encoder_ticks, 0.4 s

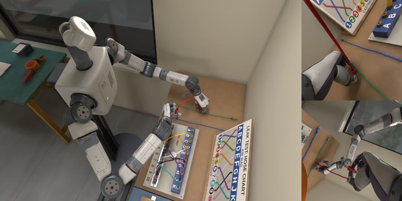R joints 41 43 -52 115 94 -39 -113, 500 -1 260, 71 59 -39, -65 76 -2, 2, tips 18 34 106, 19 57 108, 7 45 62, -10 43 56, -22 42 51. L joints 33 20 -29 72 41 -61 -21, 640 174 23, -1 6 -100, -80 60 4, 17, tips 15 -25 124, 15 -69 126, 6 -44 74, -10 -40 66, -22 -39 59. Torso joints 848. Base. Camera 527 -614 1203, -16 56 -81, 98 17 -8
2511,2537,1454,3361,3118,1604,758,2,18,34,106,19,57,108,7,45,62,-10,43,56,-22,42,51,2427,2276,1714,2862,2510,1357,1811,17,15,-25,124,15,-69,126,6,-44,74,-10,-40,66,-22,-39,59,848,0,0,2048

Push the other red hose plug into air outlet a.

2511,2537,1454,3361,3118,1604,758,0,19,46,100,20,46,101,7,45,62,-11,42,55,-21,42,50,2425,2276,1715,2863,2509,1361,1809,11,15,-31,124,15,-63,126,6,-44,74,-10,-40,65,-21,-39,60,848,0,0,2048
